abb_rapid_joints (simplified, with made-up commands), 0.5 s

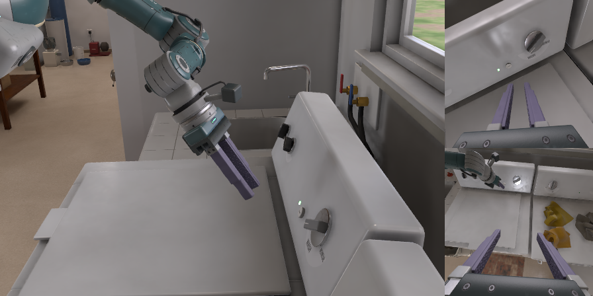R joints 47 40 -34 134 -106 88 12, 313 -47 309, 29 58 -76, 88 -48 -3, 80. L joints 20 50 -38 109 -163 89 76, 368 343 117, 38 41 -83, 62 -78 -9, 23. Torso joints 631. Camera 963 -50 496, -79 46 -40, 51 86 -3
T_ROB_R: MoveAbsJ [47.4,40.2,-34.4,133.9,-106.2,88.3,11.8], v10, fine, tool0;
T_ROB_R: g_MoveTo 80.0;
T_ROB_L: MoveAbsJ [20.0,50.4,-38.4,109.3,-162.8,88.9,76.0], v10, fine, tool0;
T_ROB_L: g_MoveTo 22.7;
Set_torso [630.9];

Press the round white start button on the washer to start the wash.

T_ROB_R: MoveAbsJ [47.3,40.3,-34.4,134.0,-106.3,88.3,11.8], v10, fine, tool0;
T_ROB_L: MoveAbsJ [25.6,53.8,-43.9,118.2,-158.3,96.7,81.8], v80, fine, tool0;
T_ROB_L: g_MoveTo 79.7;
